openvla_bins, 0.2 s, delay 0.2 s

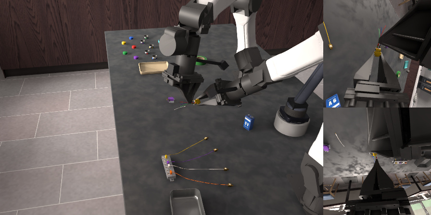R 88 -24 905, -15 92 38, 52 40 -76, 0. L 119 -19 926, -64 31 70, -20 -95 23, 16. Camera 599, 1 -82 -57

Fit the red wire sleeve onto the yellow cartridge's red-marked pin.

130 128 130 129 129 127 0 128 128 128 127 128 128 44
